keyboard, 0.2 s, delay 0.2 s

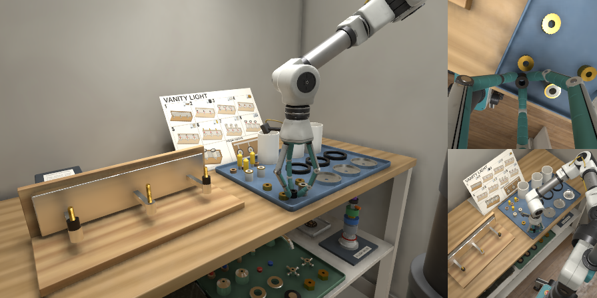R 177 336 665, 0 100 0, 84 0 54, 16, tips 0 -15 199, 12 7 199, -12 8 199. Base. Camera 369, -1 30 95, 100 3 0

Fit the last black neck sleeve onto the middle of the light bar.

> a33 r29 s11 e2 x15
